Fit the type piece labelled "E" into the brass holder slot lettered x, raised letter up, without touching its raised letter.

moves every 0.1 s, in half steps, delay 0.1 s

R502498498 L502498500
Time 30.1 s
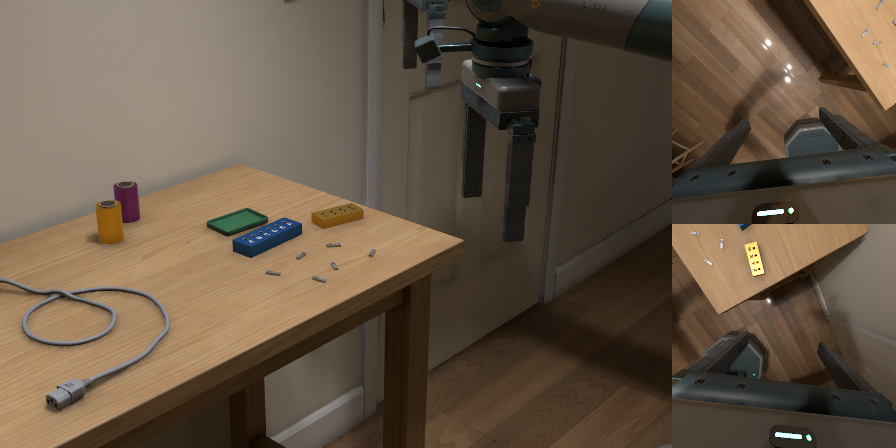C523 R539615672500600500479500598128e598559732 L547617521500600500479500598128e619556474

R497502490502510502500
R488508477502524502500
R473522454504540504500
R457534430506552503500
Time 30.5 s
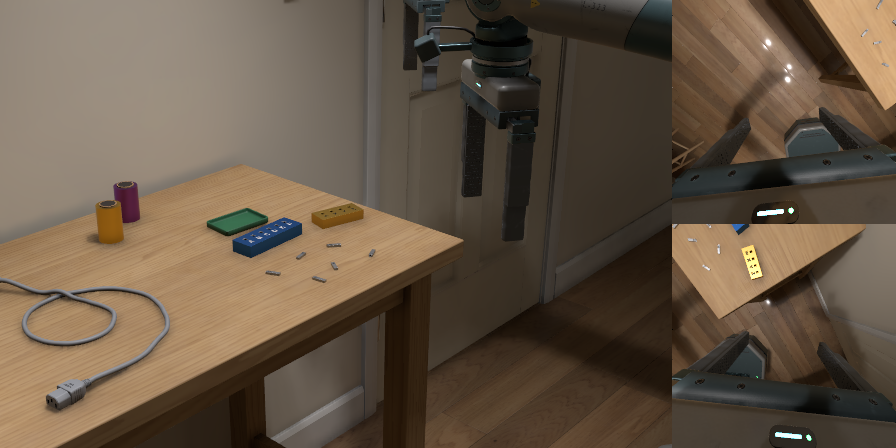C523 R537616669499600501490499600128e596560729 L547617522500600500479500598128e618556475

R445546411507556505500
R438550402507554505500
R438552400505550508500
R438552400505548508500 L504498500
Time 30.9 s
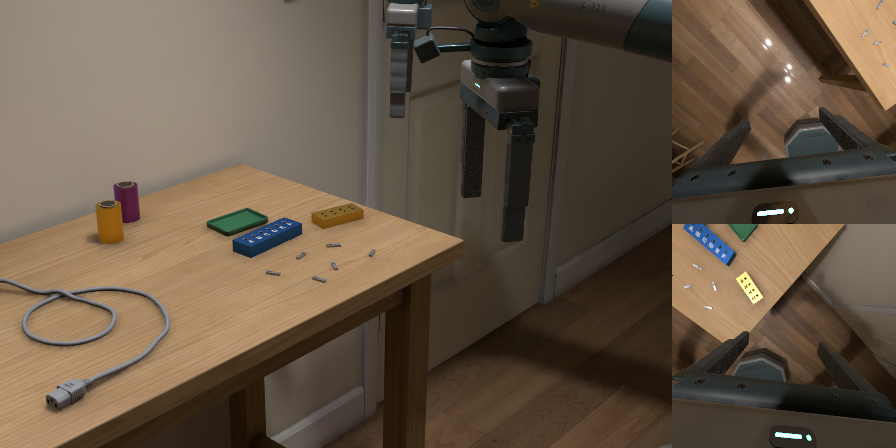C523 R526625654498600505522495597128e584562714 L547618521500600500479500598128e618556475

R438552402503548508500
R438552402503548508500
R438554402503546510500
R438554402503546510500
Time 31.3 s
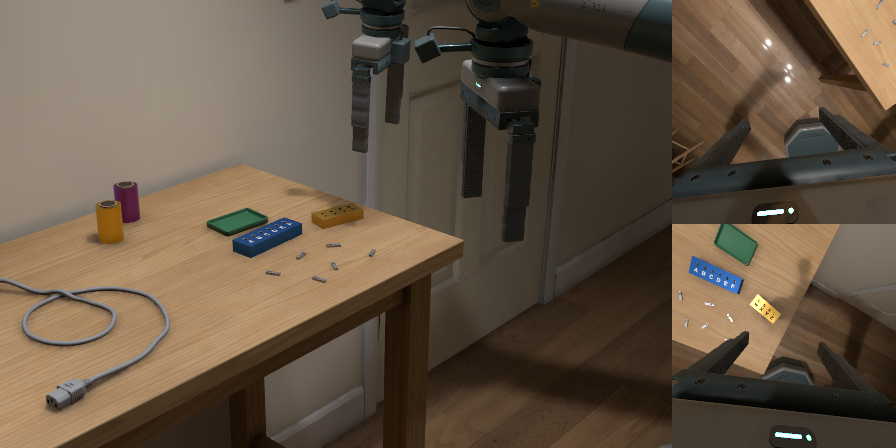C523 R516634637497600508548494587128e575566695 L547618521500600500479500598128e618556474

R438554402503548512500
R436554402503548512500
R438556404503550512500
R438558406503554512500
